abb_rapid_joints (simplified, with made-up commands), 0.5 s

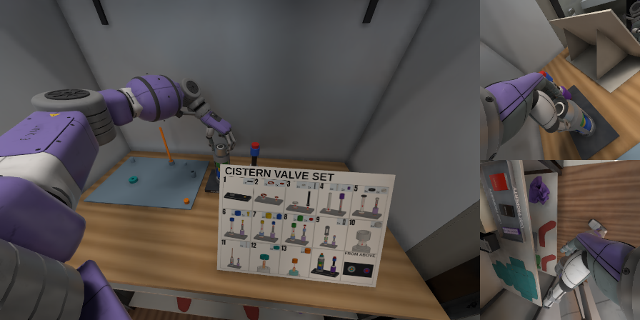R joints -21 30 -10 103 -100 42 -117, 140 -107 677, 11 99 -12, 17 -14 -97, 96, tips 15 -12 123, 21 106 124, 4 106 125, -13 107 122. L joints 120 66 -102 64 131 -74 -77, 530 402 1006, 1 0 -100, -38 92 0, 41, tips 15 -17 124, 24 -73 126, 6 -74 125, -10 -43 56. Torso joints 445. Base. Head 35 37. Camera 151 50 1343, 65 45 -61, 57 -82 0
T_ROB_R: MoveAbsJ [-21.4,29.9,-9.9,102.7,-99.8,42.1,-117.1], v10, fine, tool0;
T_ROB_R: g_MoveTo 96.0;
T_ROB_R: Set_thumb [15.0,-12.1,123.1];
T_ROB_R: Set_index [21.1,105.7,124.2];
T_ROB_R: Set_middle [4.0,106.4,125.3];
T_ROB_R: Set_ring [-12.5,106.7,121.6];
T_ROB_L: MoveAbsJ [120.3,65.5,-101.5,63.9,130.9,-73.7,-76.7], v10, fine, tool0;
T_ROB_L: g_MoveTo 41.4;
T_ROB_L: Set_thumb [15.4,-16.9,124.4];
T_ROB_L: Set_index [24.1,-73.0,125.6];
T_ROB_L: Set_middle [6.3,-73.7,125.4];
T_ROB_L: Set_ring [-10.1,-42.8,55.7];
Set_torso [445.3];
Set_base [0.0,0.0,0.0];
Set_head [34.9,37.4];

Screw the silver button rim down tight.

T_ROB_R: MoveAbsJ [-21.5,30.0,-9.8,103.1,-99.9,42.0,-116.9], v10, fine, tool0;
T_ROB_R: Set_thumb [14.9,-12.0,123.1];
T_ROB_R: Set_index [21.1,105.6,124.3];
T_ROB_R: Set_middle [3.9,106.3,125.3];
T_ROB_R: Set_ring [-12.6,106.7,121.6];
T_ROB_L: MoveAbsJ [122.1,66.8,-103.3,66.2,130.5,-70.9,-73.1], v20, fine, tool0;
T_ROB_L: g_MoveTo 46.5;
T_ROB_L: Set_thumb [15.8,-13.8,124.5];
T_ROB_L: Set_index [24.1,-76.3,125.6];
T_ROB_L: Set_middle [5.7,-76.8,125.6];
T_ROB_L: Set_ring [-10.1,-42.0,55.7];
Set_torso [444.0];
